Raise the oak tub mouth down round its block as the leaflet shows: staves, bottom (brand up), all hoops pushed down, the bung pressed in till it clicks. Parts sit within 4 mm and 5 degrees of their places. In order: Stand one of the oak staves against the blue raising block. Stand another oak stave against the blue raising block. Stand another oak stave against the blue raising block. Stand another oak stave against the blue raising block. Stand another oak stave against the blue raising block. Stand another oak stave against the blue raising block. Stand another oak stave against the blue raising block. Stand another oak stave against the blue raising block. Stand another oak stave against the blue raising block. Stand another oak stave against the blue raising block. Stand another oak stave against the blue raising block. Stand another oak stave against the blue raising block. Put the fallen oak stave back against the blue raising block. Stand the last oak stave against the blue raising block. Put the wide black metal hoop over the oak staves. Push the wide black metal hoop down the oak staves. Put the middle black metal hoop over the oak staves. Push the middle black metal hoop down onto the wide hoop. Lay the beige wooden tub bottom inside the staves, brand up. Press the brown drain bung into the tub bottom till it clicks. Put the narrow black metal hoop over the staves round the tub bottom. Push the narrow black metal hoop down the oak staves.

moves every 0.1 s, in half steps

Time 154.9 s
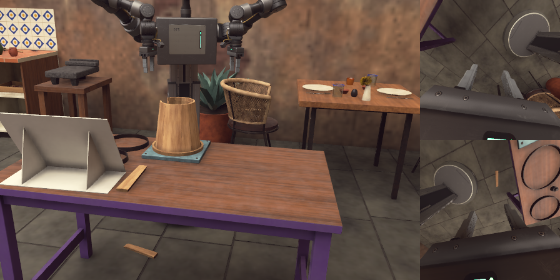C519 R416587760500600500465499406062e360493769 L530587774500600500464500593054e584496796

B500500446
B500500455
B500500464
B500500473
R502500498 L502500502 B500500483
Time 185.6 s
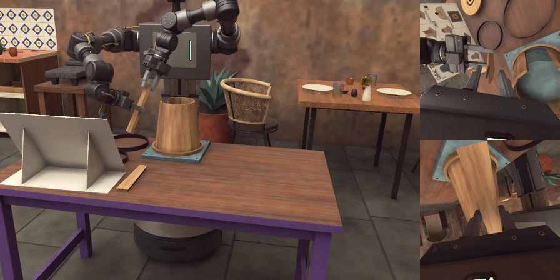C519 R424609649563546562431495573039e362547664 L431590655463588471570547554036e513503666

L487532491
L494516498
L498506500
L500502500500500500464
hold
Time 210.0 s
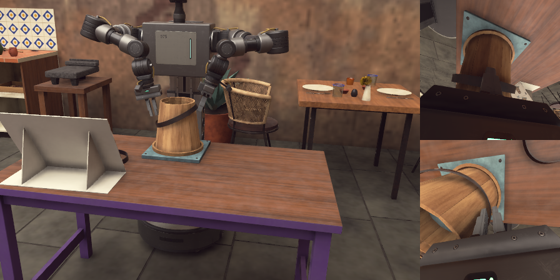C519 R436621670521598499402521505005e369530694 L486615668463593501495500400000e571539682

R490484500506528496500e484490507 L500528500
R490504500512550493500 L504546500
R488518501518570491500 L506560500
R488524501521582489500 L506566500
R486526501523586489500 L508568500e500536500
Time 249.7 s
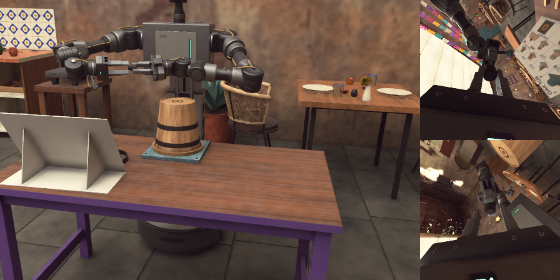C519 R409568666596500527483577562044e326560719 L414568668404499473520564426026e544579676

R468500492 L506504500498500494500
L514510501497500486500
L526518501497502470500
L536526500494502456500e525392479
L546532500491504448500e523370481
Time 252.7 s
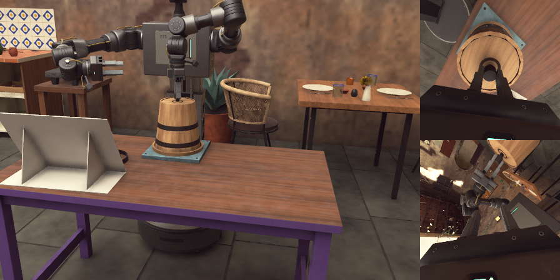C519 R405568665596500527483577562044e325558719 L463600669500600500523500403026e521510675

L500510500
L500514500
L500516500
L500520500
L500520500
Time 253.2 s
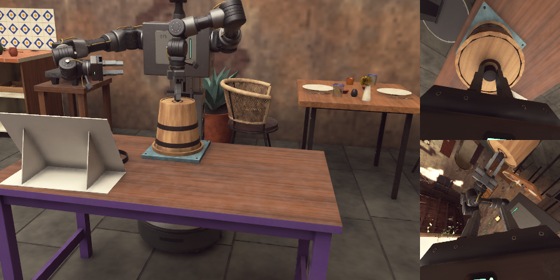C519 R405568665596500527483577562044e325558719 L463602669500600499523499403026e521512674

L500522500
L500522500
L500518500
hold
hold
hold
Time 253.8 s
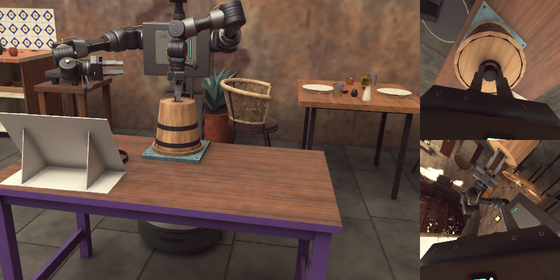C519 R405568665596500527483577562044e325558719 L463603669500600499523499403026e520513674

L500514500
L500510500
L500504500
L500498500
L500494500
L500492502
L500492502
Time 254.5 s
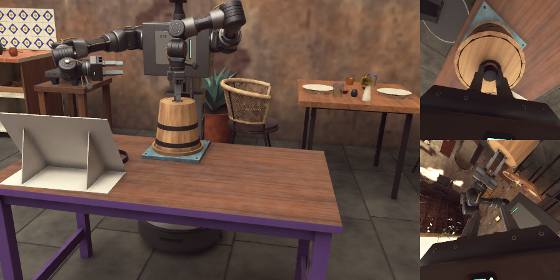C519 R405568664596500527483577562044e325558719 L463602669500600500523500403026e521512674

hold
hold
hold
L500502500
L500504500
L500504500
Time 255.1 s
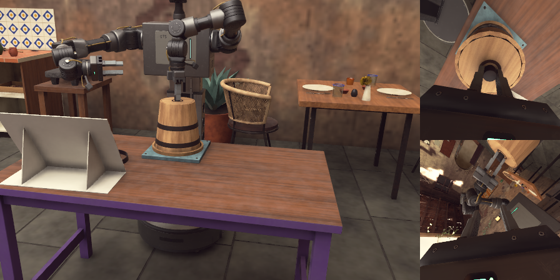C519 R405568665596500527483577562044e325558719 L463602669500600500523500403026e521512674

L500504500500500500518
hold
hold
hold
hold
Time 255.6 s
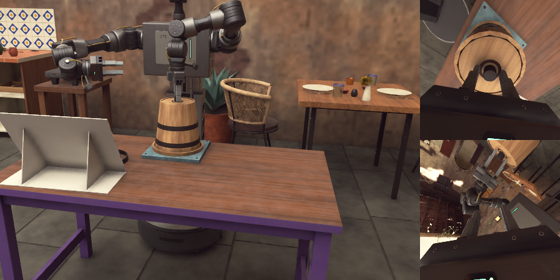C519 R405568665596500527483577562044e325558719 L463603669500600500523500403044e520513674

hold
R500502500500500500482 L502496502
R500508500502500504500 L502478502
R500518500505500512500 L500458500
R496542498511500527500 L500454500e503464516
R492568496518500543500 L500462500
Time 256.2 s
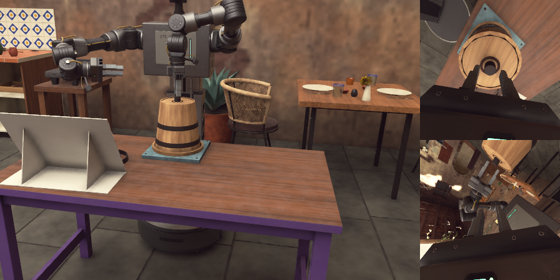C519 R405573664596508527476572565026e326555718 L463596669500600500523500403044e521508676

R488586495523500555500 L500480500
R488592495523504559500 L502494500
R484596493521508563500
R482596495521512563500
R482594495519514563500
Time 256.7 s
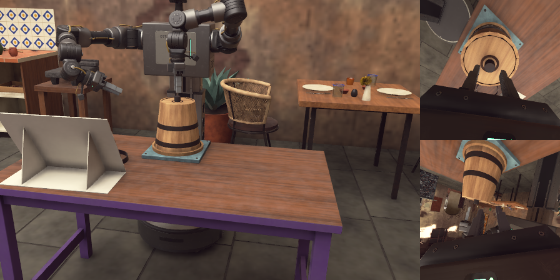C519 R401597663582550528451537579026e334541710 L463594669500600500523500403044e522506677

R480596495517518563500
R480594493513520563500 L500500500
R480592493511524562500e537494476
R480592491507526562500
R478590491505528562500
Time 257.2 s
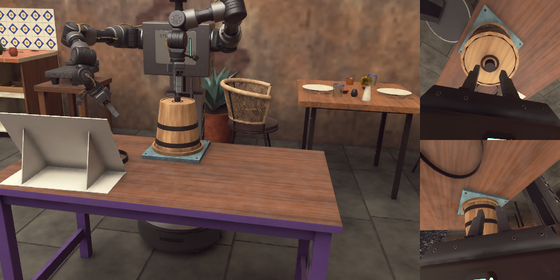C519 R396619661553582524456502590026e344539703 L463593669500600500523500403044e521505676

R478590493501530560500
R478586491497532558500
R480580491495530552500
R482570493492528546500
R488548495494520532500
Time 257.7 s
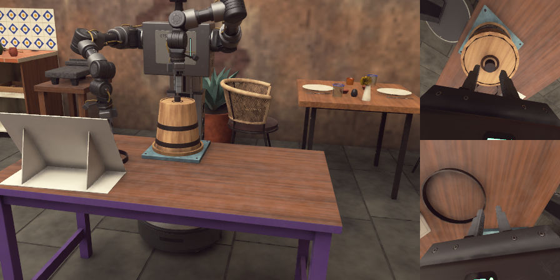C519 R389644659508599514488487598026e357546696 L463594669500600500523500403044e521505676

R494526498497512520500
R498510500
hold
hold
hold
R500506500
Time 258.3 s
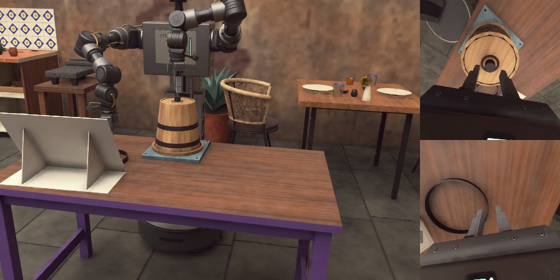C519 R388647659499599513495487599026e360548695 L463594669500600500523500403044e521505676

R500514500
R500530500498498500500
R500544498498496500500
R498554498500496500500e518530495
R498552498500496500500
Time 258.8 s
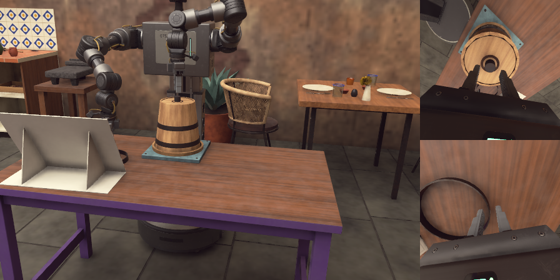C519 R388656658499599512493488599026e363553695 L463594669500600500523500403044e521506677

R500536500
R500520500
hold
R498502502498500500474
R500500500
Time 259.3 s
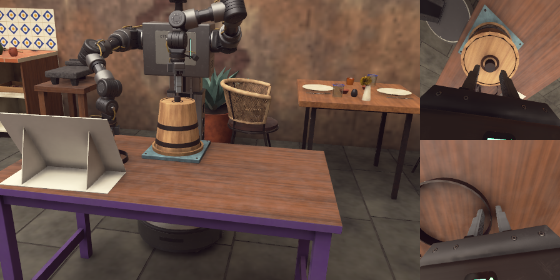C519 R388661658499599512492488599026e364557694 L463594669500600500523500403044e522506677

R500500500500500500500
hold
hold
hold
R500496500 L500500500500500500460
R500472500 L500500500500500500460
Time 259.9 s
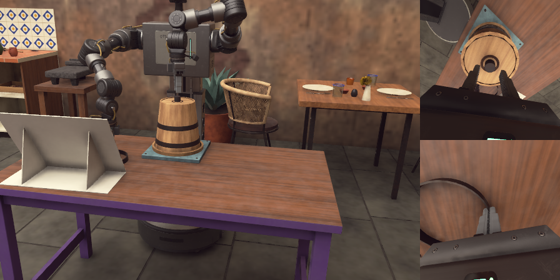C519 R388661658499599512492488599002e364557694 L463594669500600500523500403044e522506677

R500442500 L502498500500502500460
R500400500 L510496500500504504460
R502370502 L520492499500506506500
R502362500 L534492496500510510500
R504370502500498500500e491410512 L542494492503514514500
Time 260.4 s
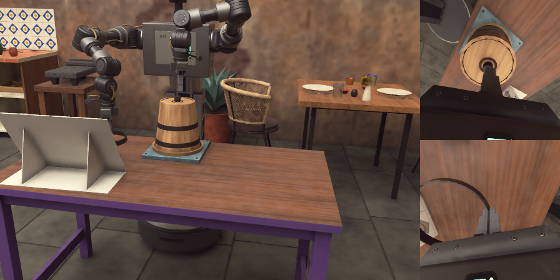C519 R388636658499599512492488599002e358539696 L466592668496600500518501402000e528506677

R512370501500492500500e501406514 L546500490503516514500
R524366505498484500500e515392517 L546504490501516514500
R543368512498472500500e529388521 L540508494501516514500
R563372519498458498500e547388522 L540512494501514512500
R585388524498444498500e565398521 L540518494501514512500
